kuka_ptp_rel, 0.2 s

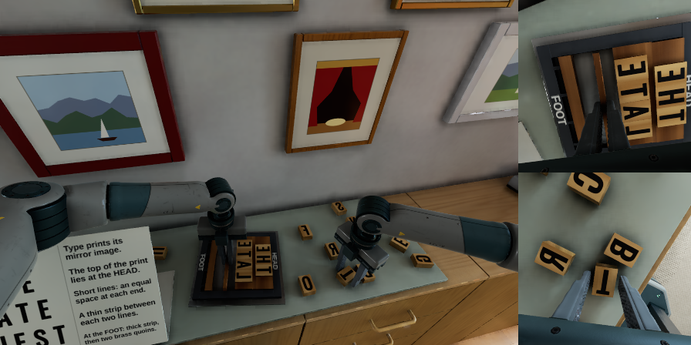R joints 46 63 -67 120 -116 84 125, 481 -356 37, 0 0 -100, -94 -33 0, 48. L joints 80 12 -104 88 -98 74 67, 594 -12 48, -5 0 -100, -19 -98 1, 8. Torso joints 895. Base. Camera 165 -20 718, 77 -16 -62, -20 -98 0

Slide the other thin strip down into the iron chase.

L: PTP_REL {A1 -0.01, A2 -0.36, A3 0.02, A4 -0.92, A5 0.18, A6 0.18, A7 -0.56}
L: GRIP(0.0)
